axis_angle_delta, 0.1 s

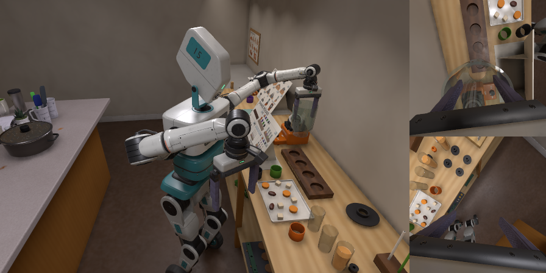R 430 -359 362, 0 -1 -100, -42 -91 0, 128. L 420 500 278, 0 0 -100, -79 -62 0, 90. Base. Camera 687 -887 932, -49 71 -51, 83 55 -2

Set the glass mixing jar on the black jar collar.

right position: 0.0 -0.1 0.0; rotation: 0.83 -0.56 -0.05 0.1
left position: 0.0 -0.1 0.3; rotation: 0.92 0.38 -0.06 0.2; gripper: 10.5
base: 0.0 0.0 0.6
